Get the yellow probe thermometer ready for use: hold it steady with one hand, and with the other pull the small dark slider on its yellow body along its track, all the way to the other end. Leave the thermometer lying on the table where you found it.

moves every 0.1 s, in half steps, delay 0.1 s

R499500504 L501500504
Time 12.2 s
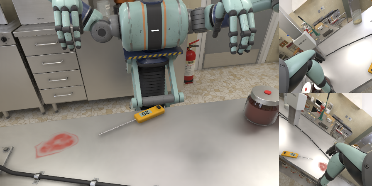C534 R455544385500600500512500401096t515488623i521606624m504606625r487607622e391509467 L555549380501600500488501599096t515512623i521394624m504394625r487393622e623533436

Lt507496501i500497499m500499500
L499498502t537474501i501491496m500491499r500496499
Lt558443487i503475486m500478495r499487495
Lt551417467i505469479m500461482r497472485
Lt512411453i505470475m500464479r495469480
R500498502 Lt487436463m500480487
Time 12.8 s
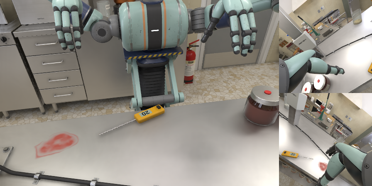C534 R455544385500600500512500401096t515488623i521606624m504606625r487607622e391509467 L555549380500600500488500599075t573462613i524373613m504371620r486379616e623533436

Lt480467480i501496496m501493493r498491492
Lt489490495i499502502m500501500
Lt494506505i493525519m500525515r500510508
Lt492521511i490559528m499572516r502552520
Lt482535511i492580521m501599482r506591498
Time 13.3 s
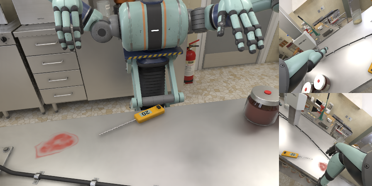C534 R456544385500600500512500401096t515488623i521606624m504606625r487607622e392509467 L555549380500600500488500599025t559400578i524365606m504356609r483360603e623533436

Lt471544501i497566507m502578455r507587459
Lt471538494i500536498m502536454r505551450
Lt480524495r502513467
Lt491510498i500504499
Lt496502498r500500494
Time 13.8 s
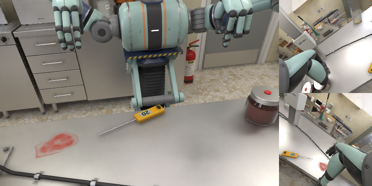C534 R456544385500600500512500401096t515488623i521606624m504606625r487607622e392509467 L555549380500600500488500599000t526452584i516446626m506456576r490460572e623533436

R508504500500498498500t500503501i500497501m500496500r500496500 L493504504498500500500t498502497i501503499m500500499
R522516497500494498500t500507501i500493501m500493500r500493500 L481514507495500503500t498502499i501503499
R539530491501490496500t500510501i500490501m500490500r500490500 L465526508491502506500t499501498i500503499
R554542485501486494500t500506500i500494500m500495500r500495500 L453536509488502511500
R565554481501482494500t500505500i500496500m500495500r500495500 L445546509486502511500i500501500
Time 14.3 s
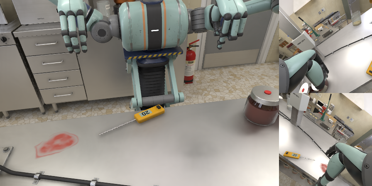C534 R461549383502600500517500402086t515496624i521597626m504598625r488598622e394508463 L550553380498600495488504599000t521456581i517452625m506456574r490460566e622535434

R572562481503480493500t500504501m500498500 L441552510484502512500
R572566481502480491500t500510501i500495501m500496500 L441556510485504514500
R569568480500480490500t500501500i500500499m500499500 L441560512485504514500
R566572482500480490500i500501500 L445562511485502514500
R564576483502480491500t500495499e529528405 L447566510482502512500
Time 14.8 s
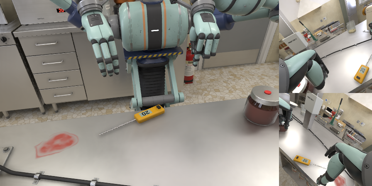C534 R478563377507600502533500405074t515504625i521592626m504594625r488595622e400506451 L536566381487598483490515598000t521456580i517452625m506456574r490460566e620541429

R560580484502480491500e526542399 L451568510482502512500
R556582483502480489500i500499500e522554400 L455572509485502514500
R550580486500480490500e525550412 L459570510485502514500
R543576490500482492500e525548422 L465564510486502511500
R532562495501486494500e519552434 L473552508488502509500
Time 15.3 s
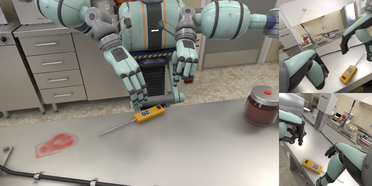C534 R493584372513599505549498413080t515499624i521594626m504595625r488595622e405515432 L524584382476592470488528595000t521456580i517452625m506456574r490460566e615553422

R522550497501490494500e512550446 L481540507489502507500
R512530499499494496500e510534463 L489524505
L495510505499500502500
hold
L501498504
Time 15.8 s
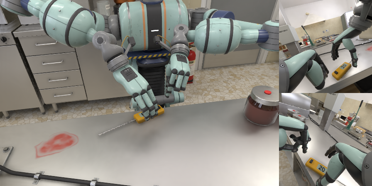C534 R499595371516598507556496417080t515499624i521594626m504595625r488595622e406522423 L519593383470588464488534593000t521456580i517452625m506456574r490460566e613561420

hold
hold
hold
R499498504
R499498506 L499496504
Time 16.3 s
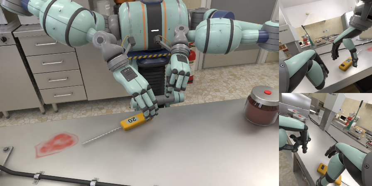C534 R499595371516598507556496417080t515499624i521594626m504595625r488595622e406522424 L519593383470588464488534593000t521456580i517452625m506456574r490460566e613561420

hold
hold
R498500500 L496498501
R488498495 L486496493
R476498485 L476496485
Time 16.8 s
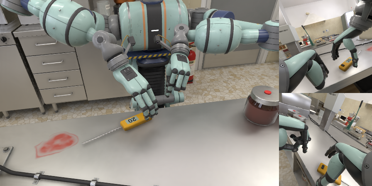C534 R498595371516598506556496417080t515499624i521594626m504595625r488595622e405522424 L519593383470588464488534593000t521456580i517452625m506456574r490460566e612560419

R463498472500498500500 L461496474
R455502465 L454498470
R460504470 L459498473
R470504478 L471500480
R486500491500500500500 L486500491498502500500
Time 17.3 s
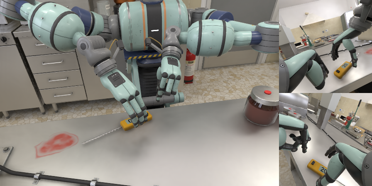C534 R490595364516598507557497418080t515499624i521594626m504595625r488595622e400527425 L510593376470588464488534593000t521456580i517452625m506456574r490460566e604560415

hold
R499498504
hold
hold
hold
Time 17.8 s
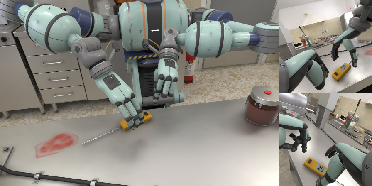C534 R488595362516598507557497418080t515499624i521594626m504595625r488595622e399528425 L509593375470588463489535593000t521456580i517452625m506456574r490460566e603561415

L499498504
hold
hold
hold
R503508505t500505500i500497500m500496500r500497500 L494502501
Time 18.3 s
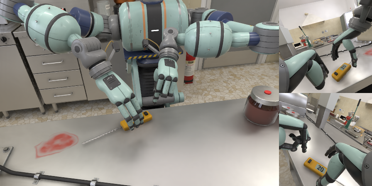C534 R488595362516598507557497418080t515499624i521594626m504595625r488595622e399528425 L508593375470588463489535593000t521456580i517452625m506456574r490460566e603561415

R506518509500498500500t500508500i500494500m500493500r500493500 L489508498
R506530509t500511500i500491500m500490500r500490500 L487516497502498500500
R506536507t500511500i500489500m500489500r500489500 L487520497
R503534505t500512500i500489500m500489500r500489500 L489518498
R501524506t500511500i500489500m500489500r500489500 L496514501
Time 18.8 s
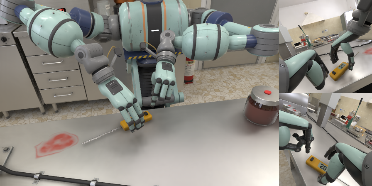C534 R489601363516598507558497418060t515510624i521585626m504585625r488585622e401529424 L506596374471589464488534593000t521456580i517452625m506456574r490460566e600562413

R499512504t500510500i500489500m500489500r500489500
Rt500509500i500495500m500495500r500495500
Rt500502500i500495500m500495500r500495500 L499498502
Rt500498500i500499500m500498500r500496500
Rt501509498i500491498m500496499r500494500
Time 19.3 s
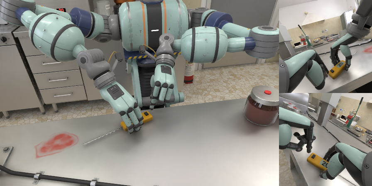C534 R489604363516598507558496418035t515523624i521573626m504573625r488572622e401529423 L506598374470588464488534593000t521456580i517452625m506456574r490460566e600563413

Rt502522494i500486496m500495498
Rt502529491i499483495m500493498
Rt502525492i499485496r500495499
R501502506t502524493i499484496m500493499
R506502509t502522494i500485496m500494499 L506500507
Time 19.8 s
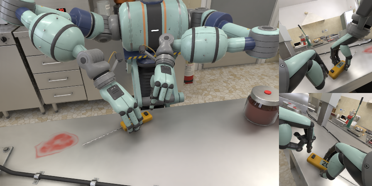C534 R489604363516598507558496418031t515524624i521570625m504570624r488568622e401529423 L506598373470588464488534593000t521456580i517452625m506456574r490460566e600563413

R514502515502502500500t501520495i500486497m500495499r500496499 L513498513500502500500
R522502522t501518495i500488497m500496499 L523498517
R529502528500504500500t500515497i500490498m500497500e526500478 L527498520500504500500
R529502528t500514497i500491498m500498500r501498500 L530500522
R529502526502502500500t500513497 L528500522500504500500
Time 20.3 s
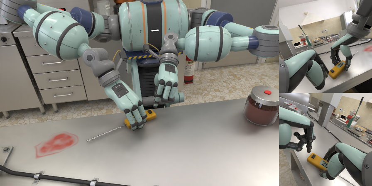C534 R493604366516598506556496417031t516523624i521570625m504569625r487567621e403528422 L510598376470588464489534593000t521456580i517452625m506456574r490460566e604563415

R522502524502502500500t500512497i500492498 L521498520
R517502519t500511498m500499500 L516498515
R509502512r500498499
R504502507t500512498
Rt500513497
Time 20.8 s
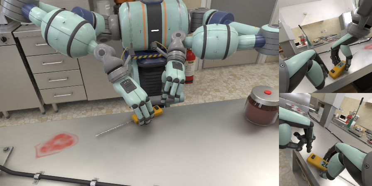C534 R498604370517598506555496417032t515522624i521569625m504569625r488567622e406526420 L515598380469588465491534594000t521456580i517452625m506456574r490460566e610564418

hold
hold
Rt500513497 L499504502
Rt500514497m501498499 L494510501500502500500
Ri499491498 L492512500
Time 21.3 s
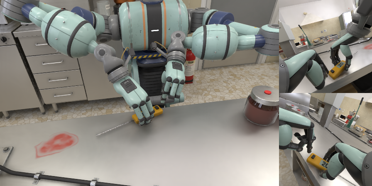C534 R498604370517598506555496417032t515523624i521569625m504569625r488567621e406526420 L515598380469588465491534594000t521456580i517452625m506456574r490460566e610564418

L491510498
R501502504 L491506498
Rt500515497 L489502496
L487500497
L487498497
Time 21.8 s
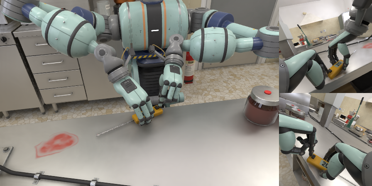C534 R498604370517598507555496417032t515523624i520570625m504569624r488568621e406526420 L512600378469588465492534594000t521456580i517452625m506456574r490460566e608565417

L489498496
L488500495
L491500496
L494498499
L497498503
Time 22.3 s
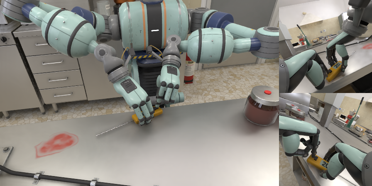C534 R498604370517598507555496417032t514523624i520570625m504569624r488568621e406526420 L510600377469589465492534594000t521456580i517454624m506456574r490460566e606565416

R501502504500500500500 L501496506i499498501
L506490509
L511486510
L508488506
hold
hold
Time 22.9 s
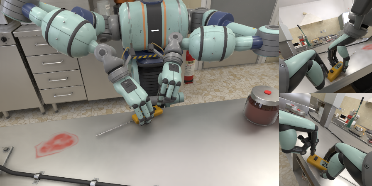C534 R498604370517598507555496417032t514523624i520570625m505569624r488568621e406526420 L512598378469588465492534594000t521456580i517452625m506456574r490460566e608564417

Li500501500
R501500504
Rt502514497
hold
hold
hold
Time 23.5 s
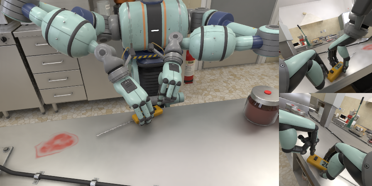C534 R498604370517598507555497417032t515523624i520570625m505569624r488568621e406526420 L512598378469588465492534594000t521456580i517453624m506456574r490460566e608564417

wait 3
Ri500492499r500498500 L501500504
Rt500507499i500496499m500499500r500499500 L503498505
Rt500499500i500500499m500501500r500501500 L506496507
Ri500501500 L508494508
R499498504t500499500m500501500 L512490509
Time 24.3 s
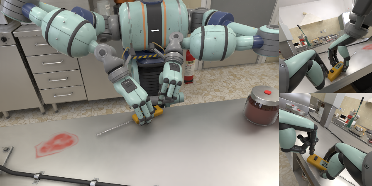C534 R498604370517598507555496417033t515522624i521570625m505570625r488568622e406526420 L513598379469588465492534594000t521456580i517453624m506456574r490460566e608564417

R499490504t500499500i500501500m500501500r500501500 L515480511
R499478504t500498500i500501500m500502500r500502500 L515468513
R499458504t500495500i500505500m500505500r500506500 L510452514
R496442507t500492500i500508500m500509500r500512500 L503438514
R489428513t500490500i500511500m500512501r500513500 L496426517
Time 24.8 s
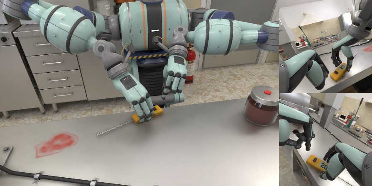C534 R498600370517598507555497417039t515519624i521573625m505573625r488571621e406524422 L516592381469588465492534594000t521456580i517453624m506456574r490460566e612560419

R479422517t500489500i500512500m500512501r500513500 L489420523
R474422522t500489500i500512500m500512500r500512500 L484422528
R473432525t500488500i500511500m500512500r500512500 L483432531
R474450522t500488500i500511500m500512500r500512500 L484448526
R481466517t500488500i500511500m500511500r500510500 L487464522
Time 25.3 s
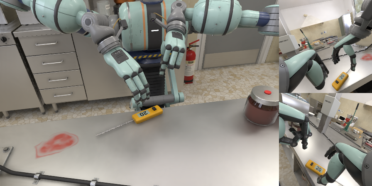C534 R493581374517598507555496417072t515504624i521591626m504591625r487591622e399520432 L514573386469588465492534594000t521456580i517453624m506456574r490460566e609547420

R490482511t500489499i500510499m500511500r500508500 L491482512
Rt500492499i500507499m500508500r500507500
Rt500496499i500504499r500506500
hold
hold
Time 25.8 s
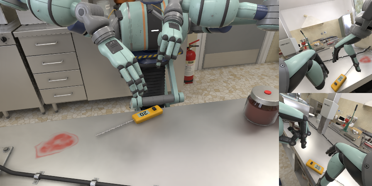C534 R490577376517598507555497417096t515488623i521605624m504606626r487606622e397520435 L512569389469589465492534594000t521456580i517453624m506456574r490460566e606544419

L499498504
hold
hold
hold
hold
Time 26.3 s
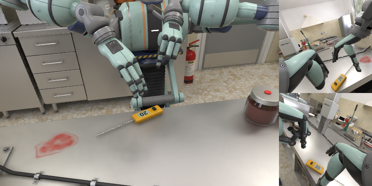C534 R490577376517598507555497417096t515488623i521606624m504606626r487607622e397520435 L512569389469589465492534594000t521456580i517453624m506456574r490460566e606544419

hold
hold
hold
hold
hold
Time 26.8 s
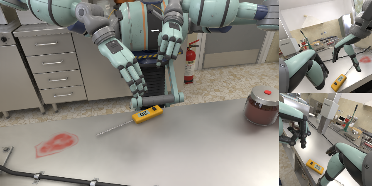C534 R490577376517598507555497417096t515488623i521606624m504606626r487607622e397520435 L512569389469589465492534594000t521456580i517453624m506456574r490460566e606544419

done
